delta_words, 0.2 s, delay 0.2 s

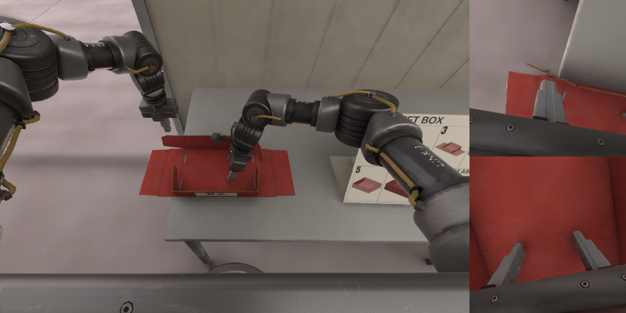R -15 629 390, -26 97 0, 0 0 100, 72. L -248 547 512, 0 100 -1, 100 0 -1, 0. Base. Head 0 55. Camera 1445, 0 82 58, 100 0 0

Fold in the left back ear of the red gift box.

R down 8 near 1 tipaway 0 L right 3 down 2 away 27 tipaway 0 B500500500
